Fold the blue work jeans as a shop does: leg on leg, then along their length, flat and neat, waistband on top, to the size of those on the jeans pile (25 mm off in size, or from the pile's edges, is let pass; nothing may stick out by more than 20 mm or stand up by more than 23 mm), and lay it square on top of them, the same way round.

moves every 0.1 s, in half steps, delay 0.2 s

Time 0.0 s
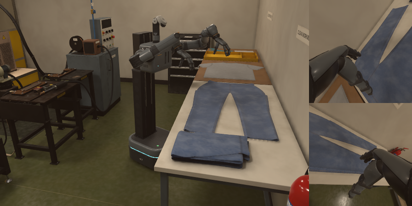C522 R558627746500600500577500436096t517487622i529606624m506607625r482607621e465607720 L637615804499600500423499564096t517513622i529394623m506393625r482393621e613609900

hold
B500500496
B500500487
B500500473
R498500498 B500500459
R496500496 L496498496 B500500448
L496498496 B500500439
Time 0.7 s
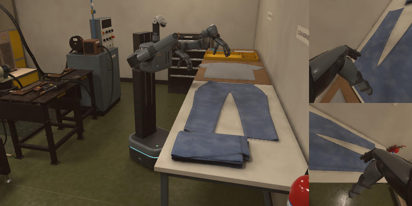C522 R551627742500600500572500430096t517487622i529606624m506607625r482607621e456607722 L634615794499600500428499569096t517513622i529394623m506393625r482393621e616609892

R496500500 L498500498 B500500431
L498500498 B500500427
B500500425
B500500424
B500500426
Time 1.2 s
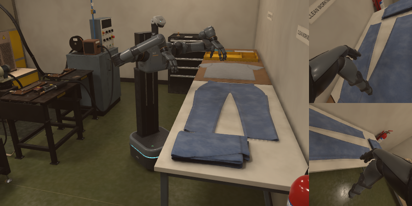C522 R521627730500600500552500414096t517487622i529606623m506607625r482607621e425607736 L615615759499600501448499585096t517513622i529394623m506393625r482393621e623609858

B500500431
B500500438
L502500502 B500500448
B500500459
R504500500 L504500502 B500500471
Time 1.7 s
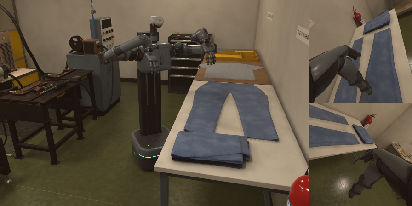C522 R491627727500600500529500404096t517487622i529606623m506607625r482607621e399607756 L589615732500600501471499596096t517513622i529394623m506393625r482393621e622609826

B500500484
R504500500 L504500502 B502500496
B508500501
B517500502
B527500501
